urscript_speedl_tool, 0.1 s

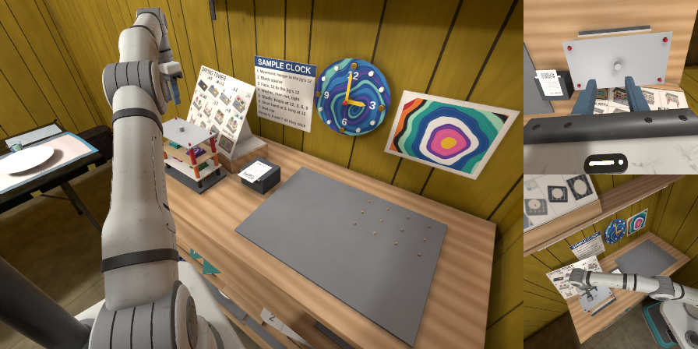R -316 318 821, 0 100 0, -78 0 63, 40. Camera 660, -2 63 78, 100 4 0

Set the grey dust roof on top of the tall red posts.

speedl(in_tool([0.014, -0.022, -0.025, 0.00, 0.00, 0.00]), a=5)
rq_move(162)
